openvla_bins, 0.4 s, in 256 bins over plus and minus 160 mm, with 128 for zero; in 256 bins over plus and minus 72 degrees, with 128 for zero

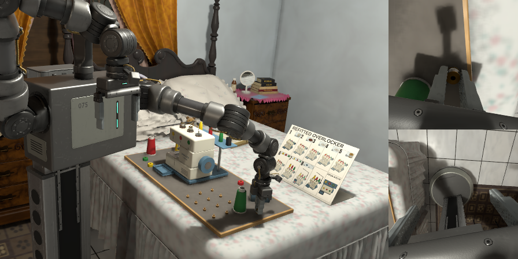R -208 -25 1038, -7 95 30, -63 20 -75, 110. L 275 341 1614, -7 95 30, 24 31 -92, 19. Base. Camera 1529, 7 -95 -30

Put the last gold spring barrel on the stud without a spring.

128 128 128 128 128 128 255 117 63 127 128 128 128 1 128 128 128
